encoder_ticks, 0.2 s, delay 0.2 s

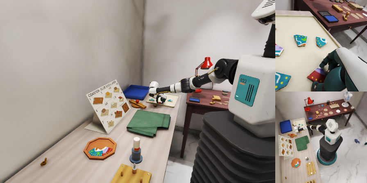R joints 5 58 44 29 -90 146, 134 -789 19, 2 -26 -97, -100 -9 0, 24, tips 15 20 124, 15 73 125, 6 43 68, -10 40 61, -21 40 55. Torso joints 351. Base. Camera 591 458 588, -17 -93 -34, -98 17 4
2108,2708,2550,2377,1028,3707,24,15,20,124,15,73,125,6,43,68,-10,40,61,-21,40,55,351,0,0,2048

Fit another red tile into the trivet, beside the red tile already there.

2058,2742,2619,2421,1005,3720,9,16,28,123,16,65,124,6,43,65,-10,41,58,-21,40,53,352,0,0,2048
